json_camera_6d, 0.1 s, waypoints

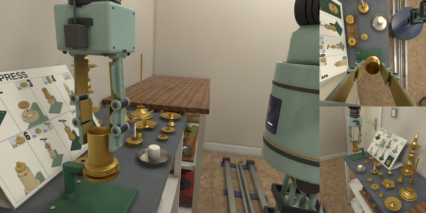R -121 56 451, -3 96 26, 91 14 -39, 60. Camera 344, 3 -96 -26
{"arm": {"position": [-0.121, 0.056, 0.451], "rotation": [0.410, -0.226, 0.884, 0.912, 0.138, -0.387], "gripper": 0.060}}

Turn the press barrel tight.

{"arm": {"position": [-0.121, 0.057, 0.451], "rotation": [0.056, -0.260, 0.964, 0.998, 0.048, -0.045], "gripper": 0.061}}
